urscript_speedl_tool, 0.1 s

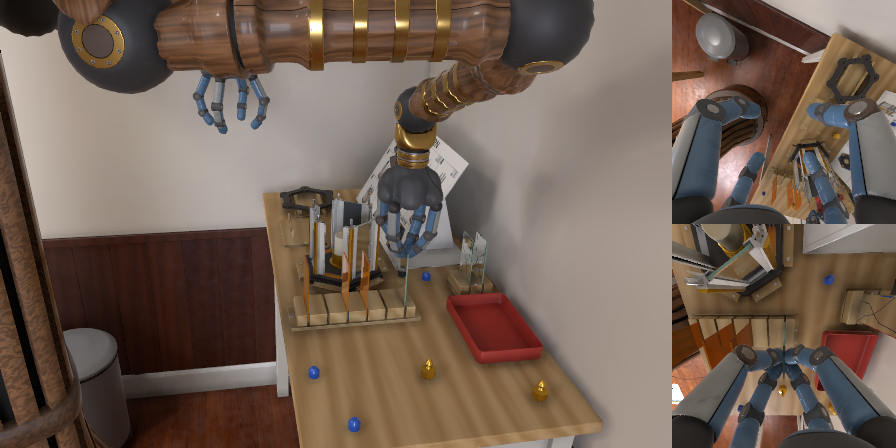R 152 542 1004, 0 100 0, 82 0 -57, 4, tips 0 -12 178, 12 1 178, 1 11 178, -11 -1 178. L -244 393 1369, 0 100 0, 22 0 98, 95, tips 0 58 179, 58 1 178, 0 -57 178, -57 0 179. Camera 694, 1 44 90, 100 -3 0

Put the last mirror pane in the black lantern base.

speedl(in_tool([0.000, -0.010, -0.227, 0.00, 0.00, 0.00]), a=5) # right
rq_move(255) # right
set_thumb([0.000, 0.000, 0.000]) # right
set_index([0.000, 0.000, 0.000]) # right
set_middle([0.000, 0.000, 0.000]) # right
set_ring([0.000, 0.000, 0.000]) # right
speedl(in_tool([0.000, 0.000, 0.000, 0.00, 0.00, 0.00]), a=5) # left
rq_move(131) # left
set_thumb([0.000, 0.000, 0.000]) # left
set_index([0.000, 0.000, 0.000]) # left
set_middle([0.000, 0.000, 0.000]) # left
set_ring([0.000, 0.000, 0.000]) # left
